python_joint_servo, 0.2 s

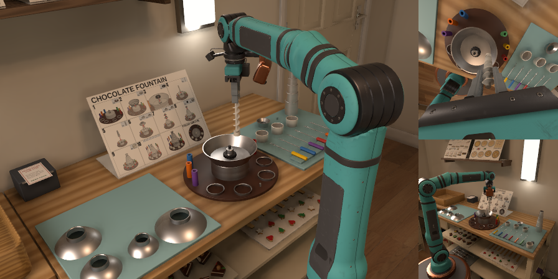R joints 32 -6 98 0 88 124, 516 -280 262, 0 -1 -100, 41 -91 1, 21. Camera -136 676 729, 56 -69 -47, -79 -61 -5
arm.servo_j([0.551, -0.106, 1.702, -0.004, 1.540, 2.167])
arm.gripper.move(0.021)

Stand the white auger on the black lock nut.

arm.servo_j([0.484, -0.151, 1.748, 0.004, 1.543, 2.242])
arm.gripper.move(0.012)
